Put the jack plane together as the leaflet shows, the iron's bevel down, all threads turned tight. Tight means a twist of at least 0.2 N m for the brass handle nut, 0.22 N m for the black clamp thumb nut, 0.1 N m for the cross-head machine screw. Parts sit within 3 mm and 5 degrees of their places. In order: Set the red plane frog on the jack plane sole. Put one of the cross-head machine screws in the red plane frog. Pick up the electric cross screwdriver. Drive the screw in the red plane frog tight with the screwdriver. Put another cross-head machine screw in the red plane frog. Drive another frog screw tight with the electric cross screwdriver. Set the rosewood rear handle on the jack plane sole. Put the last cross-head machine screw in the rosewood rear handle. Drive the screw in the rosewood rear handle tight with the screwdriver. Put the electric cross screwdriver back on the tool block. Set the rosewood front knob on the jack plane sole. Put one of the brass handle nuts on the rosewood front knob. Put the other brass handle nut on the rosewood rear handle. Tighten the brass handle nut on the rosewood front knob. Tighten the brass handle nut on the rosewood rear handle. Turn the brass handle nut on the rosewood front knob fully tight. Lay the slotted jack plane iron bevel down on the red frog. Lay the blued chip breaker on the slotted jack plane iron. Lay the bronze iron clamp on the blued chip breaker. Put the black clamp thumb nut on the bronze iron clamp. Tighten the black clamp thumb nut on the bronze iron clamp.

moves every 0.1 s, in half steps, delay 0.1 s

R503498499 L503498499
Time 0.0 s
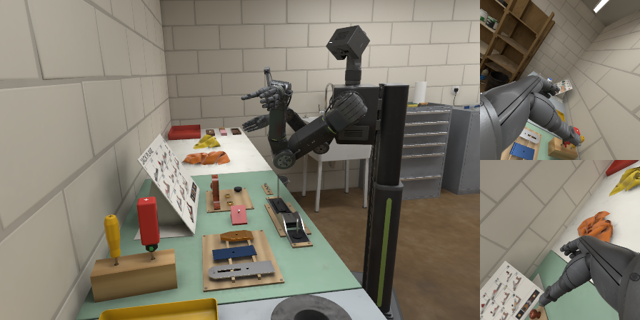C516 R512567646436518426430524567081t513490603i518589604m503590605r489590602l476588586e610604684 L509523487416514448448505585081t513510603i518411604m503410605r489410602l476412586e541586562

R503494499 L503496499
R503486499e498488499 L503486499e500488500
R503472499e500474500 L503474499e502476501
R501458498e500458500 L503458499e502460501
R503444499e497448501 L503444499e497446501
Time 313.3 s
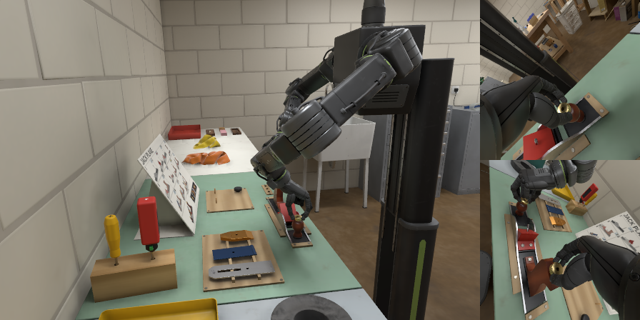C516 R533596533502600502421503439019t511523604i520554605m506555605r492534548l482534543e569533617 L540611472499600501401499512018t516477605i521447605m505445605r492465547l482465543e530529417

R502496494497600505500t501503499i500498499m500499499e542606442 L502498501498530499500t500502500m500499500
R502496497499566504500t499499500i500500499m500501500r500499501l500499501e567596449 L501498498498506499500t500502500i499499500m500498500e486484517
R503498499t499499500i500501500e563568465 L501498496498466499500t500502500i499499500m500497500e494478491
R503498502502508501500t500498500i500502500m500502500 L501498496500426500500t499505500i500494500m500495500r500501501l500501501
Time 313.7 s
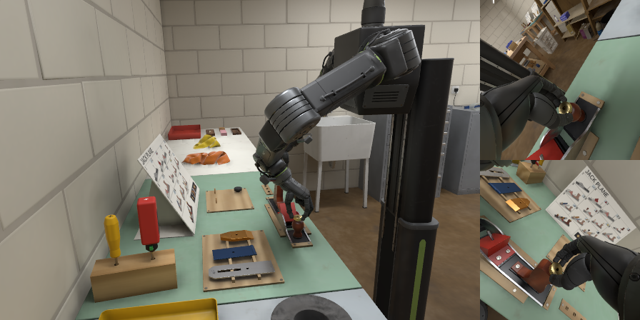C516 R533595532501600500401501486021t511521604i521554605m506556605r492534548l482534543e577547609 L540611472500600500404500529023t516479605i521444606m506443605r492465547l482465543e527526421

R502500501502466501500t500498500i500503500m500502500 L501500498500394500500t498504500i500494499r500502503l500500503
R502500501502422501500t500496500i500506500m500505500r500500501l500500501 L501500498500380500500t498502500r500501505l500501503
R502500501500390500500t501497500i499506500r500500503 L501500498500376500500l501501505
R503498502498374499500i499504500l501499504 L502498497502374501500t499500500i499500500r500500503
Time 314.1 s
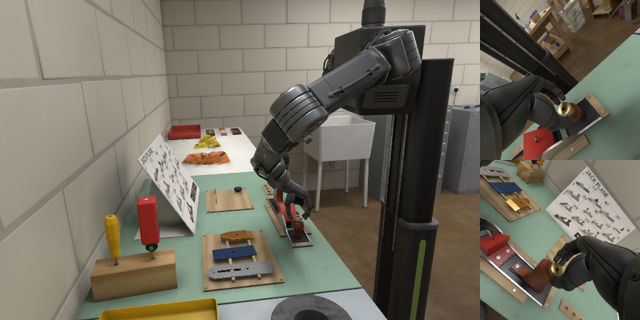C516 R533596532501600501406501466028t511519604i521559605m506560605r492534549l482534544e578542613 L540611472500600499403499476032t514483605i520438605m505439605r492467551l482466546e533526409

R502496504497370501500r500499503l500500503 L502498497502374501500t499500500l500501503e567492413
R501496503496370499500t501500500r500500504l500500502 L502498497502374501500r500500502
R498496503496370499500l500500501 L502500497502374501500l500500501
R496496502496370499500t501500500l501499503 L504500498503374499500r500500502
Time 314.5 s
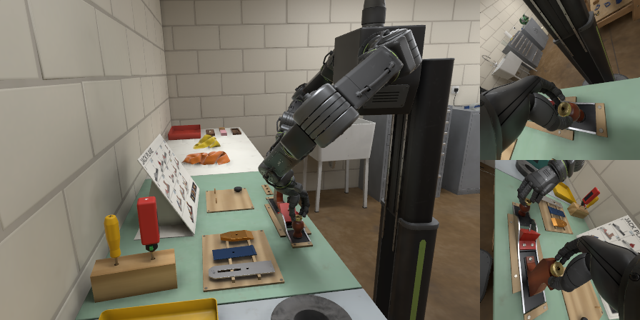C516 R534596533500600502451502413032t512517604i520562605m506562605r492533554l482533547e570529619 L540611472499600498441498420032t513483605i520439605m505439605r492467554l482468549e543524396

R494494501496370499500l500500501 L506498499504374501500
R496494499497370498500l500500501 L506496502504374501500
R498494496497368498500l500500501 L508496503504374501500
R501494496497366498500e412504437 L506496502503374502500
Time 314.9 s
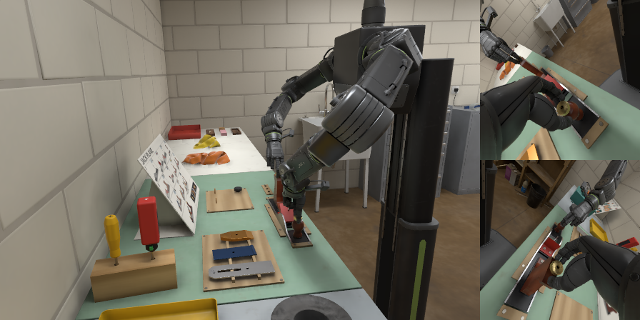C516 R533596533499600502520502402032t513517604i520562605m506562605r492533555l482533549e557525614 L541611472501600498505498400032t513483605i520439605m505439605r492467555l482467550e558530388

R502494497498366496500 L501496498502372504500
R502496497499366497500e406494418 L498496496501372506500
R499496497499366497500e397468410 L497496498501370506500
R499498497501366498500e386436395 L497496498501370506500
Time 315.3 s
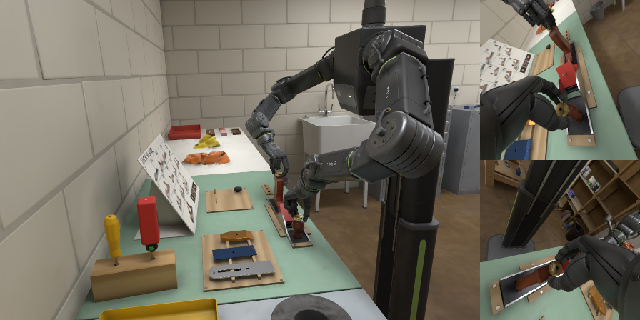C516 R533596533499600500580500440032t513517604i520562605m506562605r492533555l482533550e543524603 L541611472502600499566498425032t513483605i520439605m505439605r492467555l482467550e577542388

R498496499501368498500e386412383 L498498499499370504500
R499496502503374499500t500502500i500498500m500497500e398402374 L500496500499372504500
R499496504503404499500t500504500i500496500m500495500e427420394 L499496504499380504500e618604618
R501498506503438499500t500504500i500496500m500495500 L500494507499388504500e684606673
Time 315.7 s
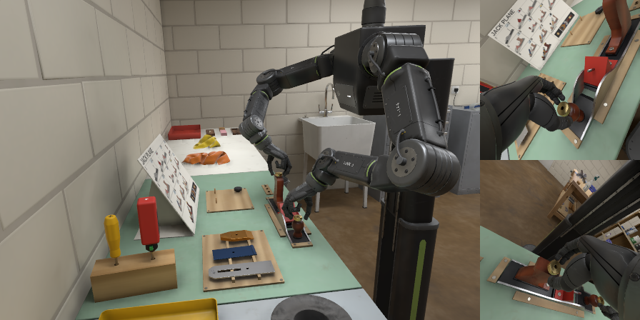C516 R533595532500600499600500507030t513518604i520561605m506560605r492533555l482533550e527511585 L540611472501600501599499485032t513483605i520439605m505439605r492467555l482467550e589556399

R501498506503468499500t500504500i500496500m500495500e478470458 L506498499497406501500t500495500i500504500m500505500e701584692
Rt500503500i500501500m500499500 L511502491494430498500e658548662
R502498504502516501500t500503500 L512506486494458498500t500495500i500504500m500505500e593518605
R500500500500558500500t500503500 Lt500495500i500504500m499500500
